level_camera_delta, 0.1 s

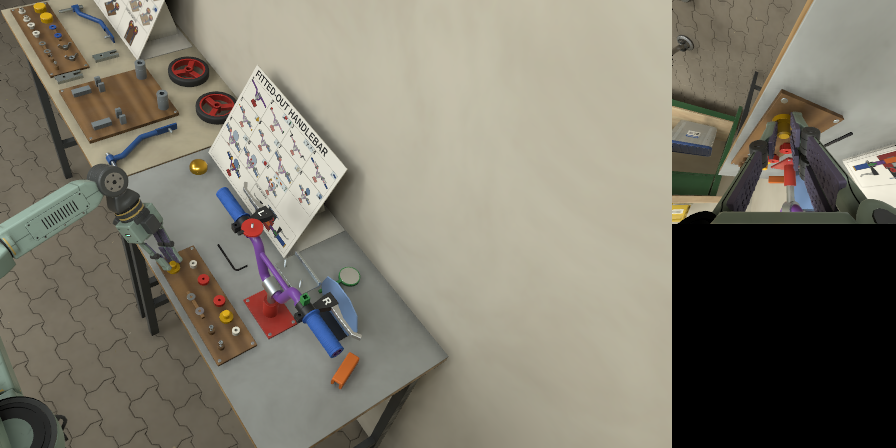R -238 1226 819, 50 83 -24, 44 -1 90, 16. Base. Camera 1263, 11 78 62, 99 -14 0

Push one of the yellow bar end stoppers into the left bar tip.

R499491502505501503484 B500500500
